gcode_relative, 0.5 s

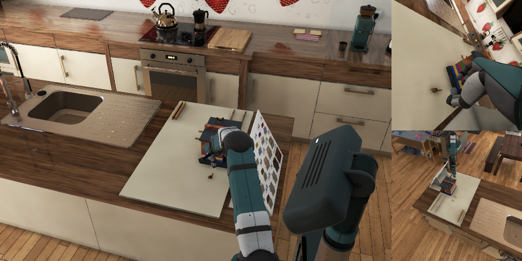R 302 -644 114, -11 -10 -99, 50 -86 3, 14, tips 17 26 107, 18 68 108, 6 43 74. Base. Camera 87 600 1227, 18 -79 -59, -98 -21 -2

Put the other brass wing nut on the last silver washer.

G91 G1 X-0.2 Y-3.5 Z-67.1 A0.0 B-0.1 C-0.2 S14.7
